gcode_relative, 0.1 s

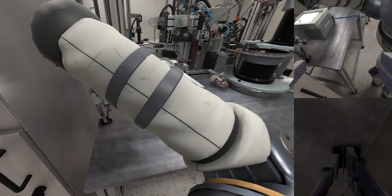R 501 -317 34, 5 -2 -100, 38 92 0, 13. L 316 80 298, -28 -81 -51, -85 45 -25, 120. Camera 107 -75 392, 47 -71 -52, -83 -55 0

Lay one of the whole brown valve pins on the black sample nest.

T1 G91 G1 X-0.5 Y-1.6 Z10.1 A0.0 B0.0 C0.0 S13.0
